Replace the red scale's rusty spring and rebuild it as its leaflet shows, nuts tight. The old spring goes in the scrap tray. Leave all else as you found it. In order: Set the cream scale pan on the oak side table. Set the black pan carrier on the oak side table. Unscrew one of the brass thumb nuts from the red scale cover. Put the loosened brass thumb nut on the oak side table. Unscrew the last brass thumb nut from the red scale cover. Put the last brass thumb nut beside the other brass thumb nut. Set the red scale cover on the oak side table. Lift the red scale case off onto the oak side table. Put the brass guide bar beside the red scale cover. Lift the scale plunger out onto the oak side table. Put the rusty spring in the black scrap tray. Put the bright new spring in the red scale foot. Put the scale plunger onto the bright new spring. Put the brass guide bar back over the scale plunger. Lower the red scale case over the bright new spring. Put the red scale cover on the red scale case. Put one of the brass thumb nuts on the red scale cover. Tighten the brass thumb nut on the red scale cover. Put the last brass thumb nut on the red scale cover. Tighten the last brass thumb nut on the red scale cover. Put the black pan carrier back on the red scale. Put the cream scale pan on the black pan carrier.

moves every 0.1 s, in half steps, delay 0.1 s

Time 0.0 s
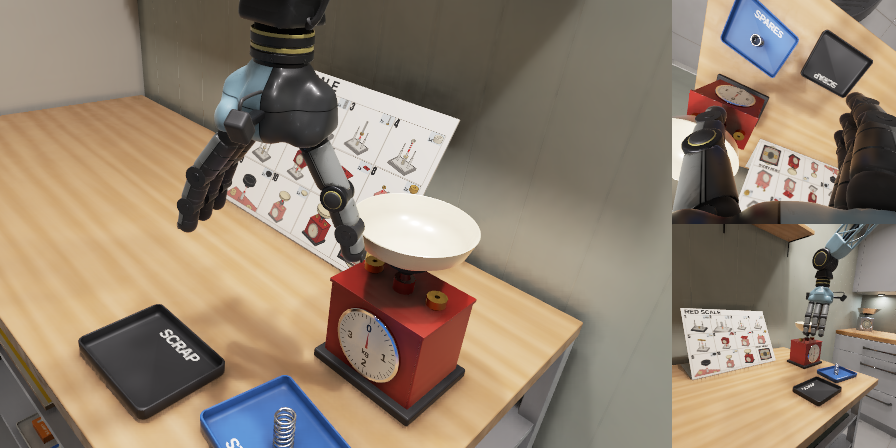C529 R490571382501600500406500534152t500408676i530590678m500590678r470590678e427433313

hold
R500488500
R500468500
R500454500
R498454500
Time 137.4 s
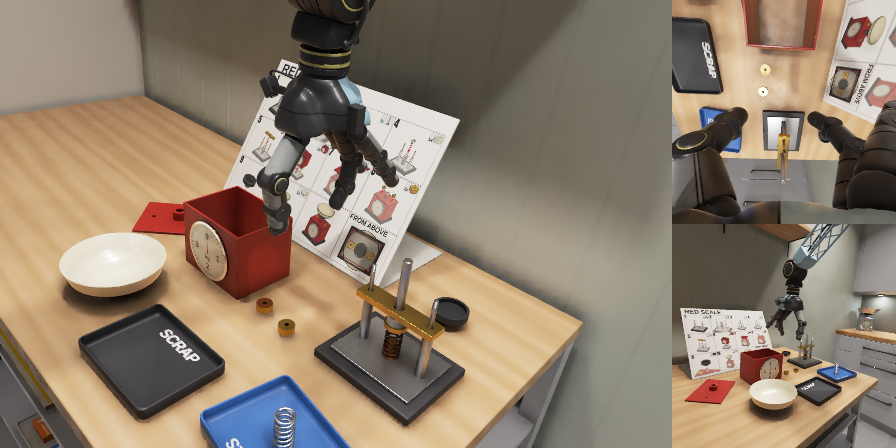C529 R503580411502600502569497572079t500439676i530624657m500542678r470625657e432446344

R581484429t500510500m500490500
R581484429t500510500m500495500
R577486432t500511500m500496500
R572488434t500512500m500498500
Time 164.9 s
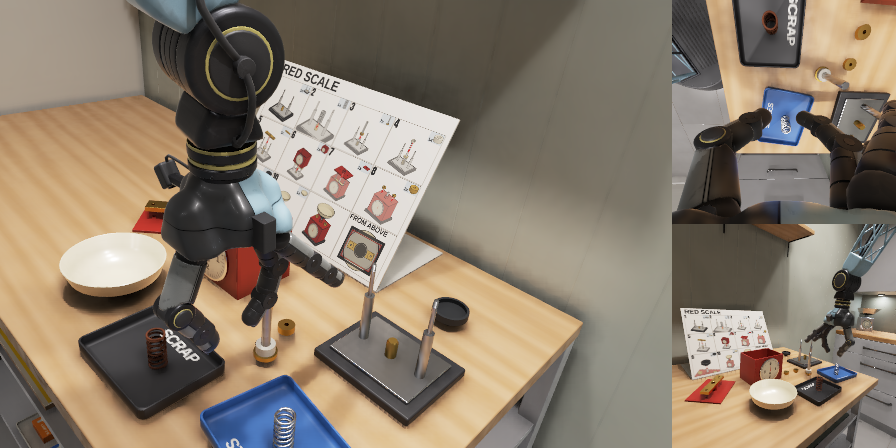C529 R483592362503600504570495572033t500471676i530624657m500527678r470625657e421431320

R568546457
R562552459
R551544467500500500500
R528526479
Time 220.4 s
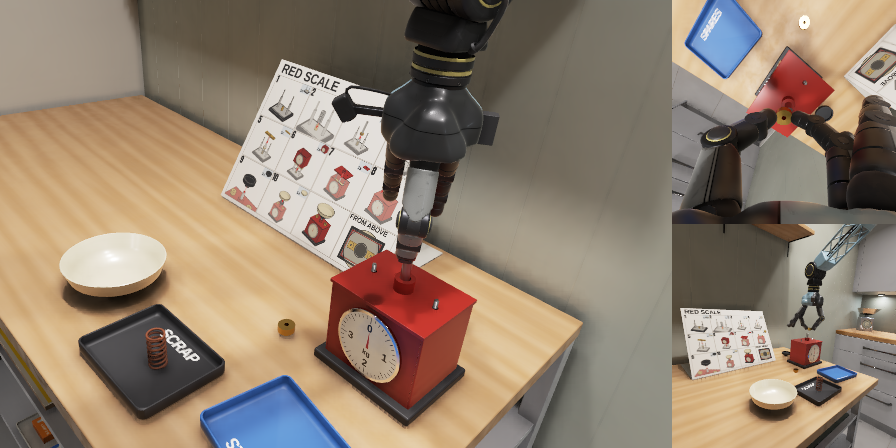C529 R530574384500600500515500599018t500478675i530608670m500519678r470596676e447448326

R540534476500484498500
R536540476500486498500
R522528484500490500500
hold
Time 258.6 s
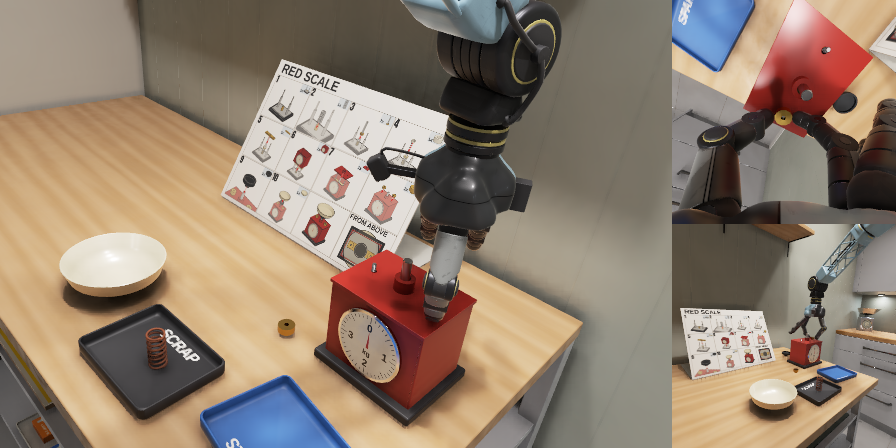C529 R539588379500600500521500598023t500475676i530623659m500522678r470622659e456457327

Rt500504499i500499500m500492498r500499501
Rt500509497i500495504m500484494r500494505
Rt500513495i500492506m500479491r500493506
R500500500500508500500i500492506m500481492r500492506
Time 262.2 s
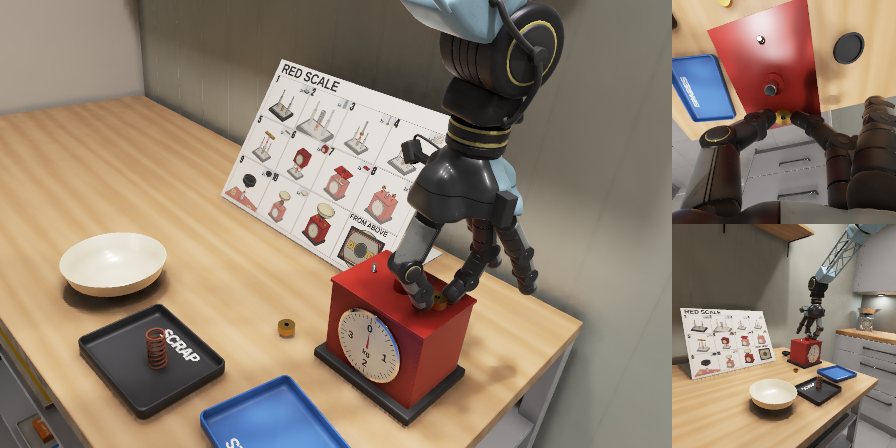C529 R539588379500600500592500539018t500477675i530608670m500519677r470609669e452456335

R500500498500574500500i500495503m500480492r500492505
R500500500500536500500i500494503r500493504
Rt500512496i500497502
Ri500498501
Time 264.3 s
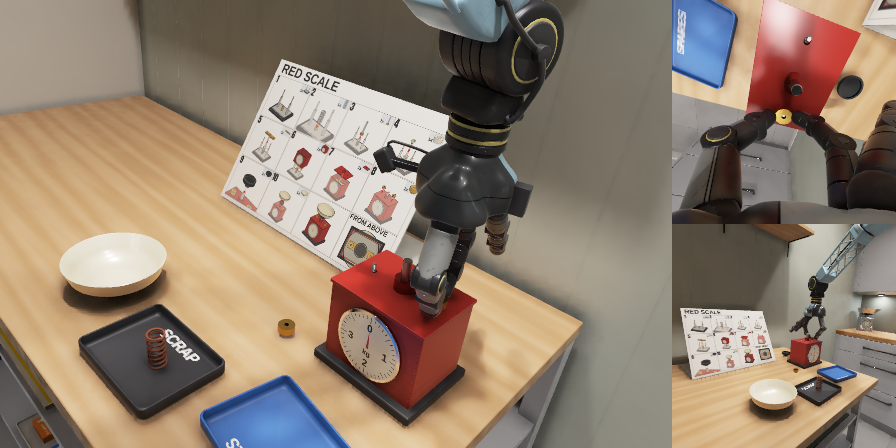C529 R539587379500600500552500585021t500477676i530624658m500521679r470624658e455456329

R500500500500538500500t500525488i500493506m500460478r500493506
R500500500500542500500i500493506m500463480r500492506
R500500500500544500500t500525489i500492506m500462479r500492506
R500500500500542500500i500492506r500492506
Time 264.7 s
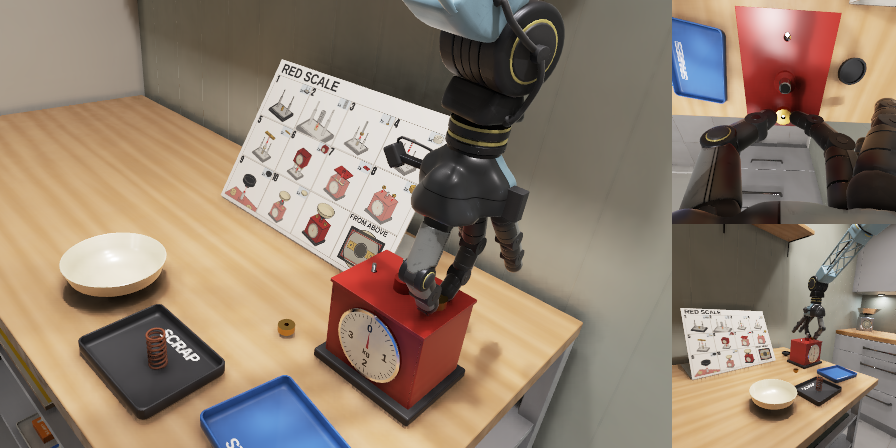C529 R539588379500600500573500569016t500479675i530618663m500518678r470616664e453456331

R500498500500542500500i500492506r500492505
R500500500500542500500i500492505r500492505
R500500500500542498500r500493505
R500502500500542498500i500497502r500492505
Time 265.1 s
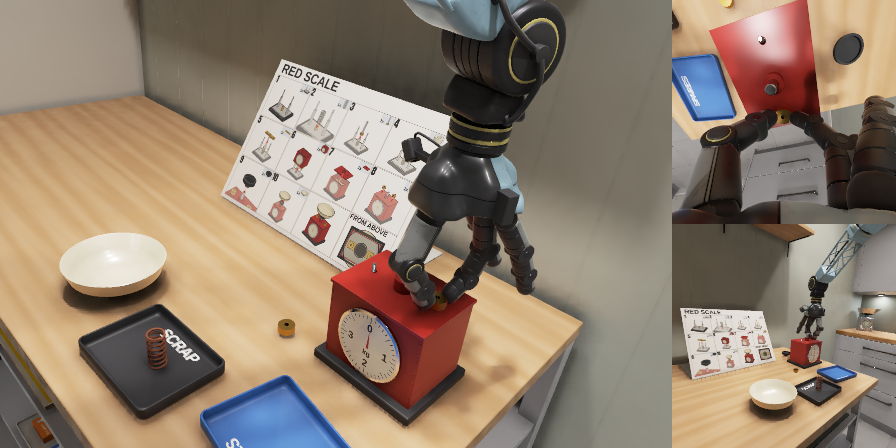C529 R539587379500600501590500544015t500479675i530607670m500518678r470607670e452456334

R500502500498544500500i500496502r500495503
R498510498498544502500t500516493i500495502m500471484r500501499
R496512498500542500500i500497501m500470484r500501499
R496512498500542500500t500517492i500496502m500470483r500499500
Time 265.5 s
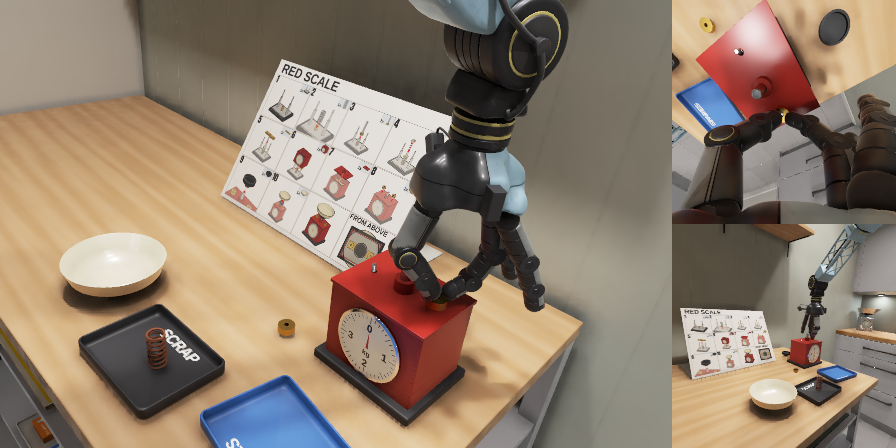C529 R539586379500600500599500515002t500485673i530602673m500511675r470603673e450456338

R496512498498532500500i500495503m500469483
R496512498498516502500r500497501
Rm500470483r500496502
hold
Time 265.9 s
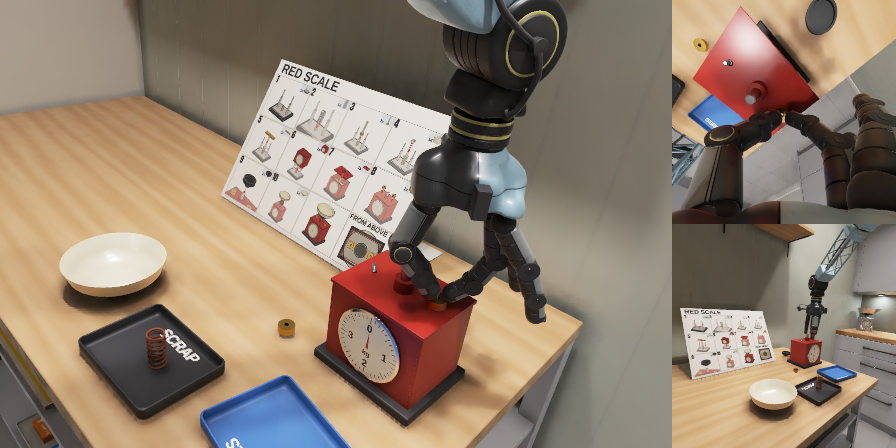C529 R539586379500600500600500498002t500485673i530597676m500511675r470600674e449456340

R500500500500500500500t500516492r500496502
hold
hold
hold
hold
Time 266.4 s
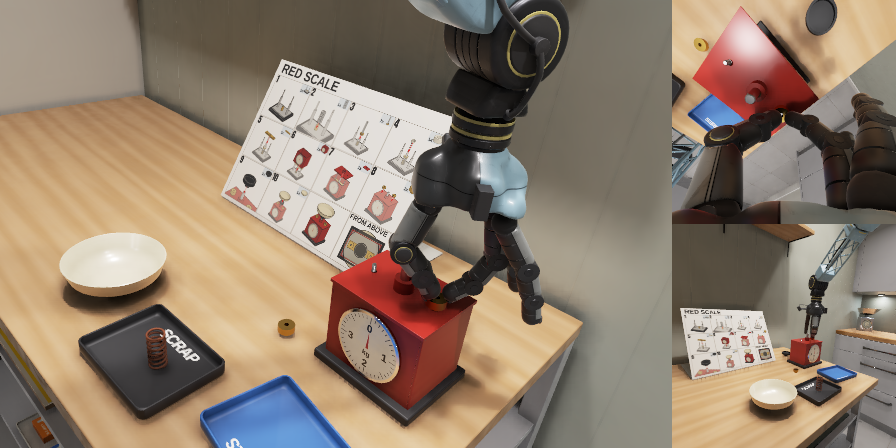C529 R540586379500600500600500499002t500485673i530596676m500511675r470596676e449456340

R500498500t500515493i500502499m500472485r500501499
R500498500500500500500t500506497i500511493m500486492r500511494
Rt500493501i500521487m500506500r500523486
R498498500t500486503i500518489m500516503r500522486
Rt500485503i500516489m500519503r500516489
Rt500485503i500511491m500514503r500511491
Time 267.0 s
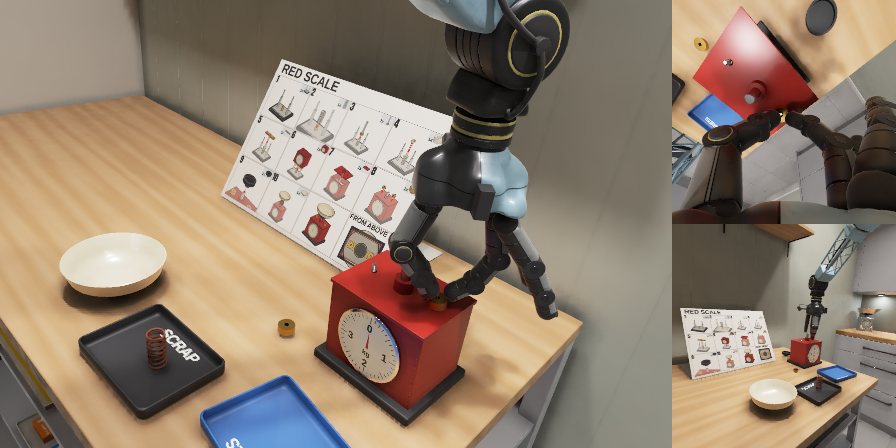C529 R539586379500600500600500499017t500478674i530616665m500519677r470616664e449456340

Rt500494501m500505501
R500488500t500499500
R500462500
R496446502500498500500
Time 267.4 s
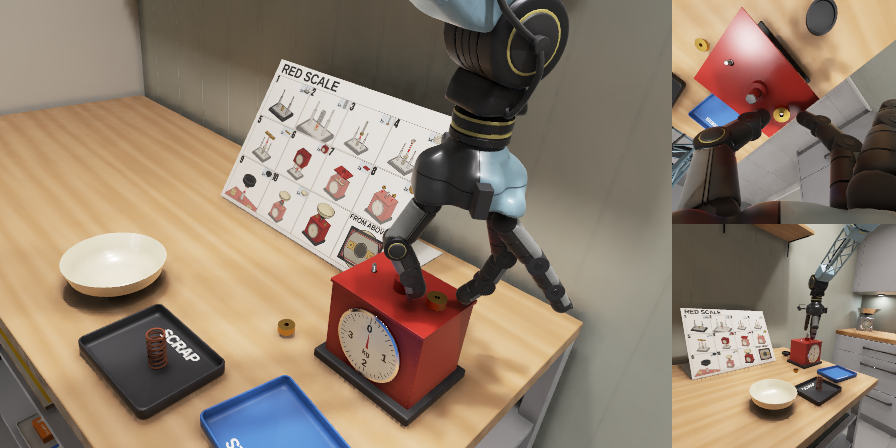C529 R539585379500600500600500499035t500469676i530623659m500528678r470624657e448456340

R488450505500494500500
R473466515500486500500
R454480525500474500500
R439490532500466500500
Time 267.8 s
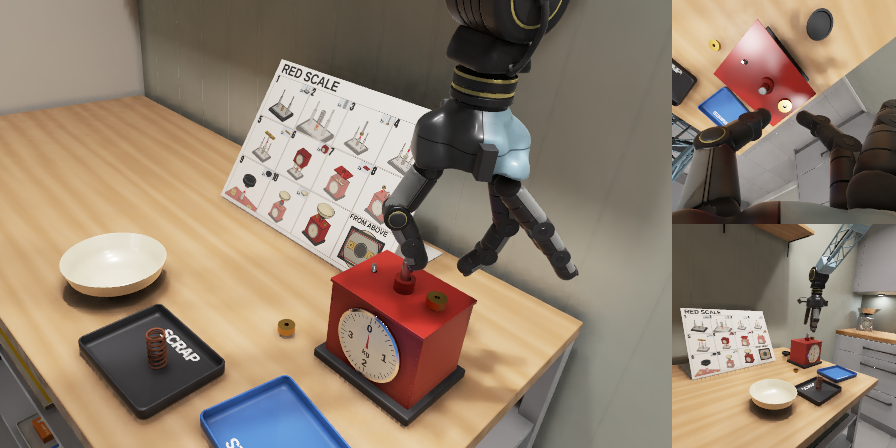C529 R537576380501600500600499503034t500470676i530623658m500527678r470625657e444451338

R431494535498464500500
R433500533498464500500
R437504533500466502500
R439512530500468502500
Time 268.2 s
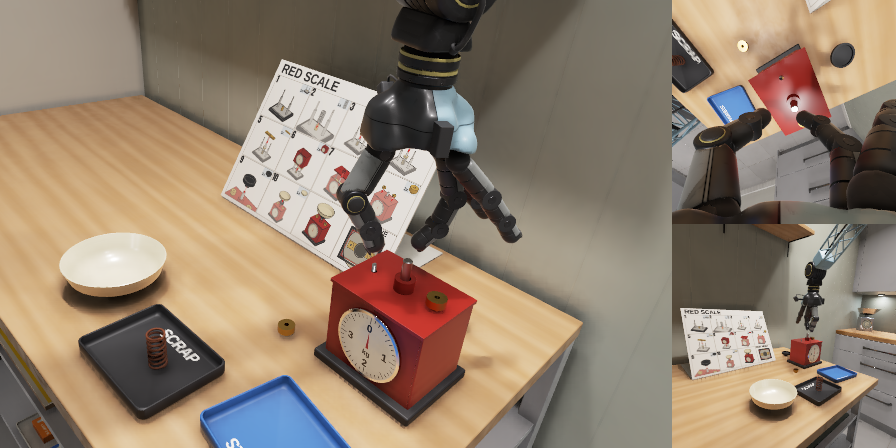C529 R524574387501600500596499528034t500470676i530623658m500527678r470625657e437446338

R439528532500466502500
R435542533500464500500
R437552533500464500500
R441564530500466500500
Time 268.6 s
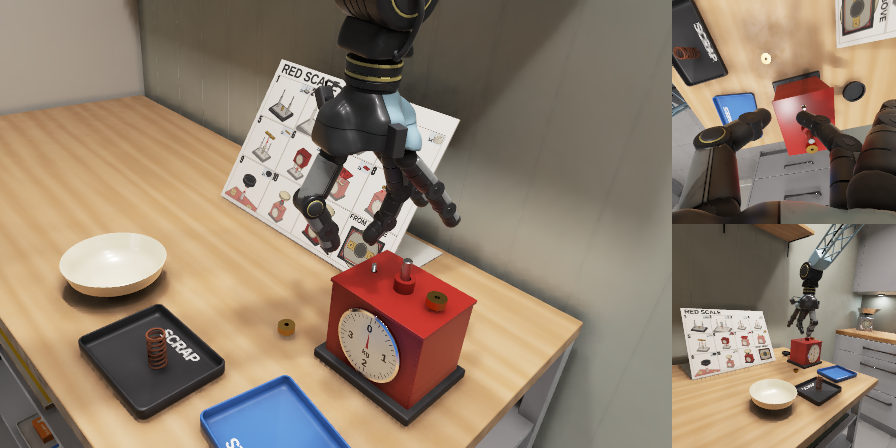C529 R511580393501600500586500551034t500470676i530623658m500527678r470625657e433444339

R447582528500472502500
R456594521500478502500
R465600516500484500500
R471594513500486500500
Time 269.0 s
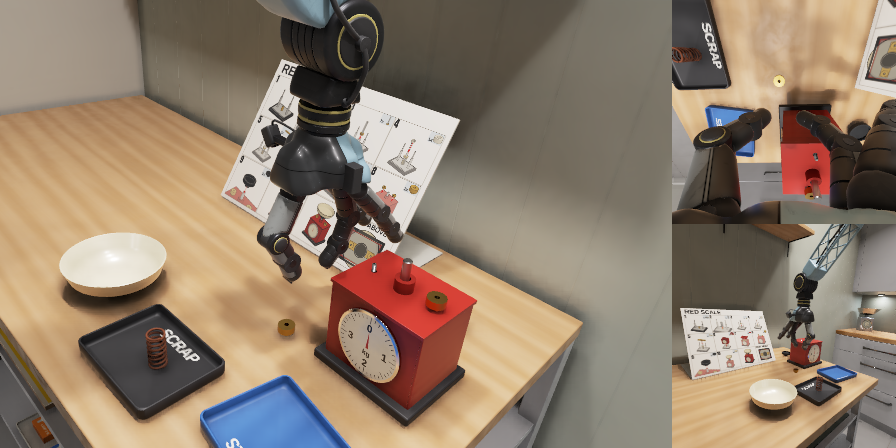C529 R500595399500600500574500567034t500470676i530623658m500527678r470625657e436448344

R477580512500488500500
R487556507502492500500
R492526503
R498506498
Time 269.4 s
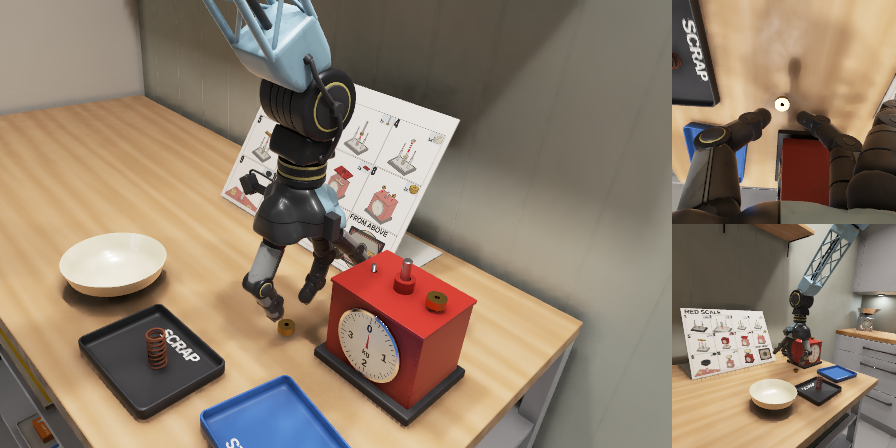C529 R496612401500600500568501573034t500470676i530623658m500527678r470625657e441455350

hold
hold
hold
R498520500
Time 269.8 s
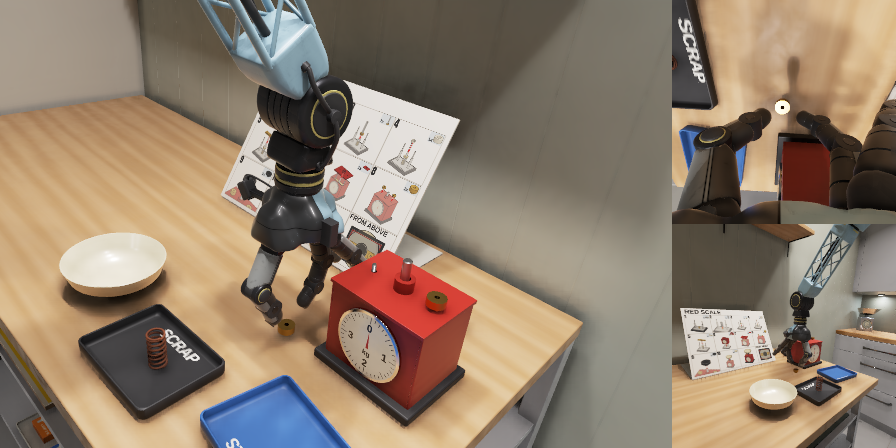C529 R495613401500600500568500574034t500470676i530623658m500527678r470625657e441455350

R498540498t500501500m500497500
R498542498t500505500m500494500
R500528498t500508500m500491500
R498512500500498498500t500511500m500494499
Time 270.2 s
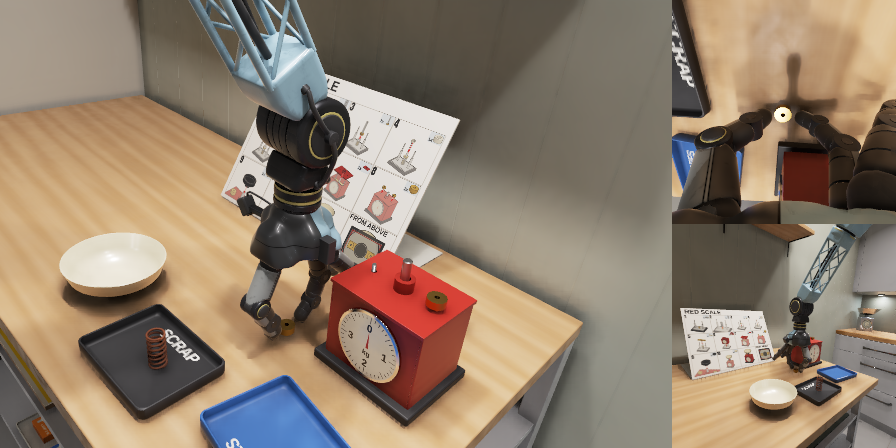C529 R495620401500600500568500573025t500474676i530623658m500522679r470625657e444459352

Rt500505500m500494499
Rt500500499m500497499
Rt500503498i500499500m500490497r500497503
Rt500508497i500496503m500484494r500493506
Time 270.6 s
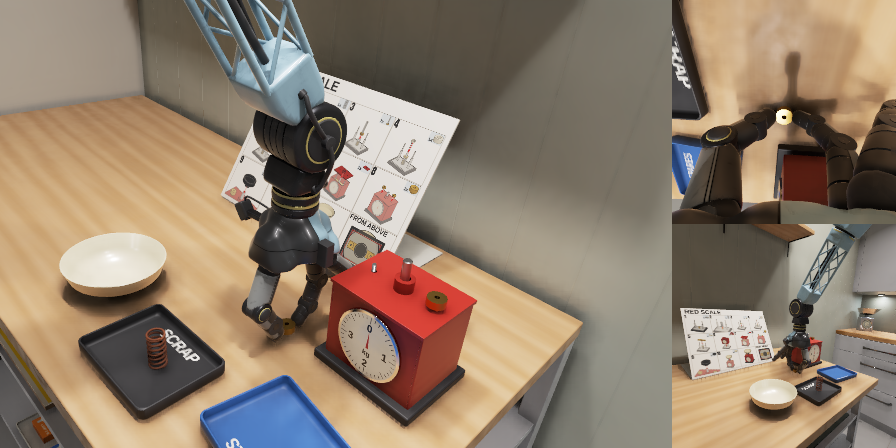C529 R495621401500600500567500574021t500477676i530623658m500520678r470625657e444459353

R500500500t500511496i500492506m500481493r500493506
R500496500i500493506m500483493r500492506
R500480500t500512496i500495504r500492506
R502456500500498500500i500497502r500492506
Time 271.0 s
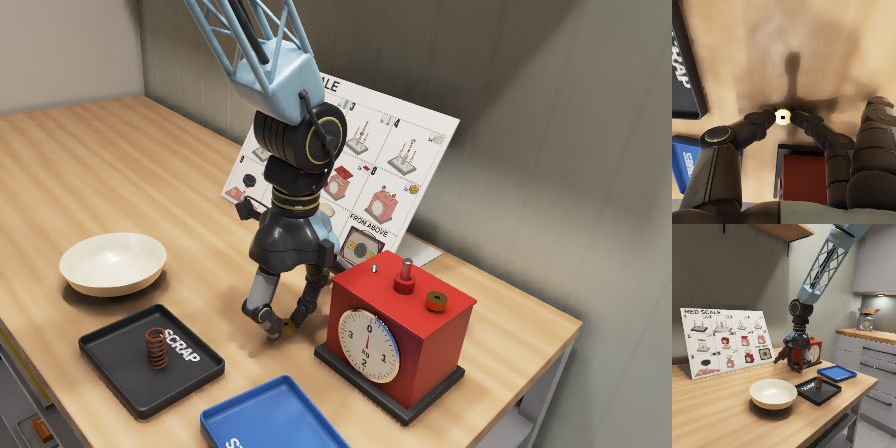C529 R495620401500600500567500574018t500477675i530612668m500518678r470617664e444459353

R514426497500490500500r500492505e488464461
R525404493500480500500t500511496i500498501r500492505e489458447
R535392492500472502500i500498501r500492505e484458445
R533392493500470502500i500496502r500492505e483462451
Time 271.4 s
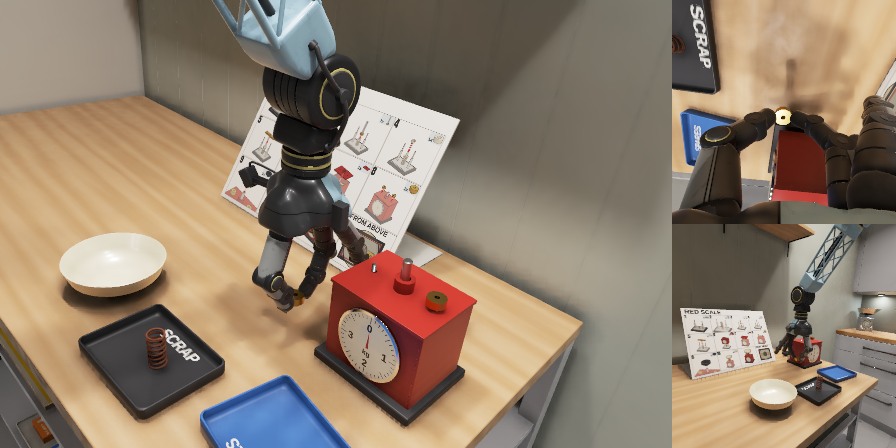C529 R499601400501600500558500582018t500477675i530608670m500518678r470606671e440450343

R534402495500472500500i500495503r500492504e488470457
R535418492500472500500i500495503
R547442491500462500500i500495503r500496502
R561460490500450500500r500496502
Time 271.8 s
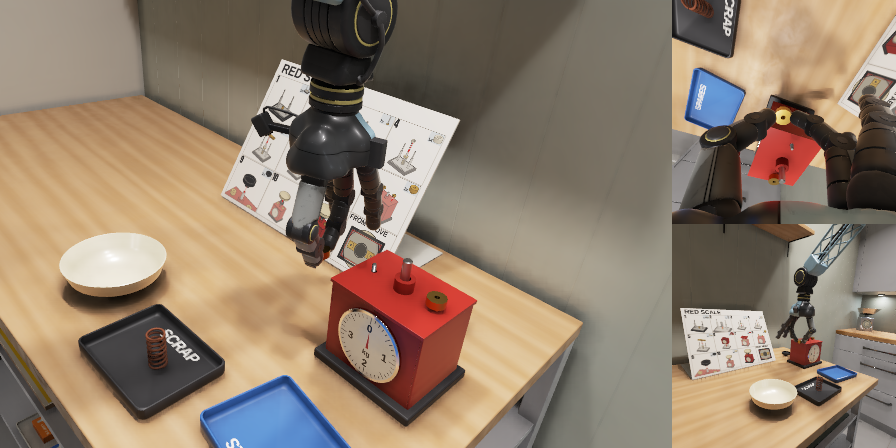C529 R505585399501600500541499591018t500477675i530603673m500518678r470598675e438446337

R571470487498440500500
R571474485500440502500
R551492489500456500500
R529510493500478500500
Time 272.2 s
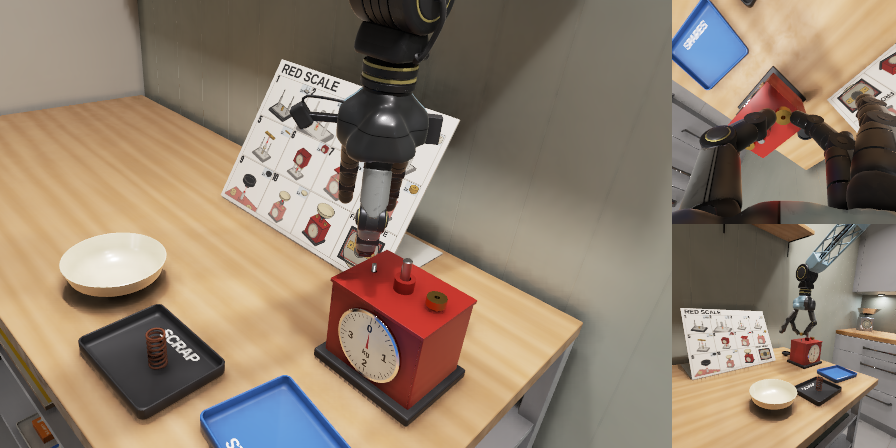C529 R519579396500600500502500600018t500477675i530601674m500518678r470595676e445449331

R508514499500492500500
hold
hold
hold
